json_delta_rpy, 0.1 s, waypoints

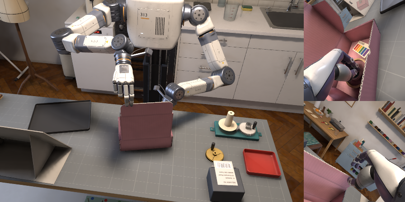R 640 -27 1173, 33 8 -94, 92 21 34, 36, tips 15 21 124, 23 72 126, 6 72 125, -10 40 66, -22 39 59. L 506 54 888, 8 -7 -99, -76 64 -10, 0, tips 14 -47 122, 23 -47 124, 5 -48 124, -10 -43 56, -22 -42 51. Base. Camera 1390 143 1802, -77 -8 -63, -13 99 2

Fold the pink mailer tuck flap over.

{"right": {"position": {"x": -5.9, "y": 1.5, "z": -19.4}, "rotation": {"roll": 0.1, "pitch": -0.2, "yaw": -0.1}, "grip": 0.25, "thumb": {"thumb_x": 0.0, "thumb_y": 4.9, "thumb_z": 0.0}, "index": {"index_x": 0.0, "index_y": -7.8, "index_z": 0.0}, "middle": {"middle_x": 0.0, "middle_y": -6.3, "middle_z": 0.0}, "ring": {"ring_x": -0.1, "ring_y": 0.0, "ring_z": -0.4}, "little": {"little_x": 0.4, "little_y": 0.1, "little_z": -0.6}}, "left": {"position": {"x": -0.9, "y": 2.1, "z": -11.4}, "rotation": {"roll": 0.6, "pitch": 0.8, "yaw": 0.1}, "thumb": {"thumb_x": 3.8, "thumb_y": -20.4, "thumb_z": -10.1}, "index": {"index_x": -3.2, "index_y": 8.9, "index_z": -4.2}, "middle": {"middle_x": 0.1, "middle_y": 10.8, "middle_z": -6.1}, "ring": {"ring_x": 0.0, "ring_y": 0.5, "ring_z": 0.6}, "little": {"little_x": 0.4, "little_y": 0.0, "little_z": -0.1}}, "base": {"forward": 0.0, "left": 0.6, "turn_left": 0.0}}
